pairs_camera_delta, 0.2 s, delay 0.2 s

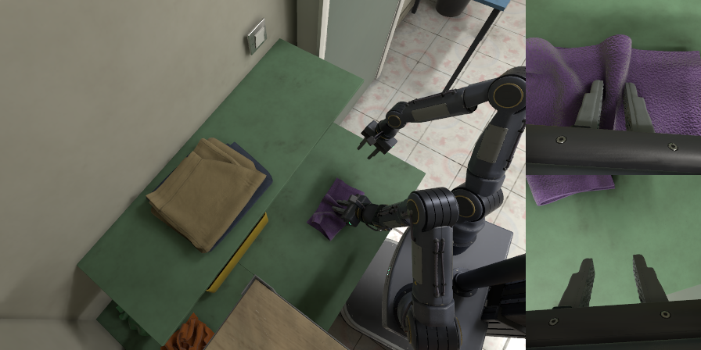R 382 -88 1275, -22 45 86, -69 -70 18, 40. L 286 118 1308, -50 -9 86, 60 -75 27, 21. Base. Camera 2070, -10 -39 -91

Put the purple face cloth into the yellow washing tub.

R: position x=+0 y=+0 z=+0 | L: position x=+0 y=+1 z=+2 rotation rx=-0.1 ry=+0.4 rz=-0.2 grip=-12 | base forward=+0 left=+0 turn_left=+0.0
